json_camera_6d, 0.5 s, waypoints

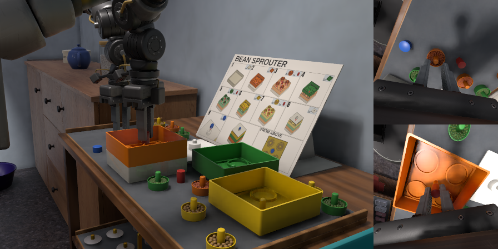R -98 23 893, -1 97 25, 40 -22 89, 18. L -187 5 1073, -1 97 24, 63 -18 76, 25. Camera 341, 1 -97 -24
{"right": {"position": [-0.098, 0.023, 0.893], "rotation": [-0.914, -0.114, 0.389, 0.405, -0.222, 0.887], "gripper": 0.018}, "left": {"position": [-0.187, 0.005, 1.073], "rotation": [-0.780, -0.164, 0.604, 0.625, -0.182, 0.759], "gripper": 0.025}}

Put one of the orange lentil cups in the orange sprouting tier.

{"right": {"position": [-0.099, 0.037, 0.897], "rotation": [-0.915, -0.113, 0.388, 0.404, -0.222, 0.887], "gripper": 0.000}, "left": {"position": [-0.188, 0.021, 1.077], "rotation": [-0.781, -0.163, 0.603, 0.625, -0.182, 0.759], "gripper": 0.025}}
